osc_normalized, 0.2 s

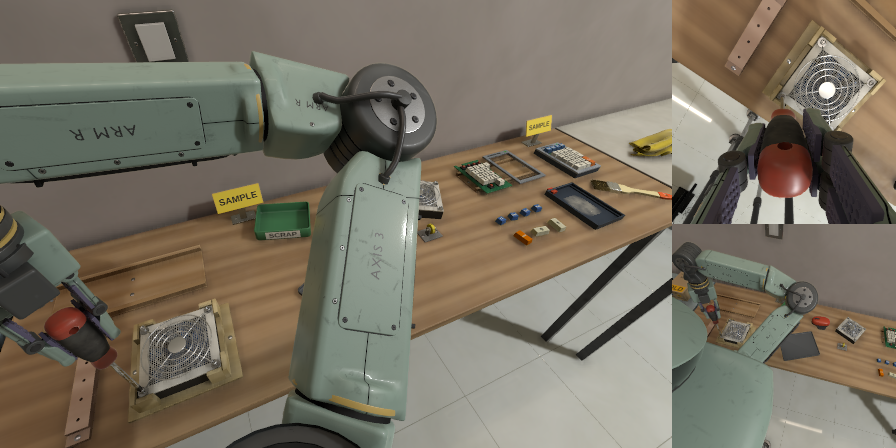R 486 187 205, 0 0 -100, 62 -78 -1, 31. Base. Head -20 44. Camera 233 -28 539, 68 -25 -69, -34 -94 0

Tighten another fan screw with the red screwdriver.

[-0.010, -0.015, -0.001, 0.001, -0.009, -0.710, 0.64, 0.000, 0.000, 0.000, 0.000, 0.000]
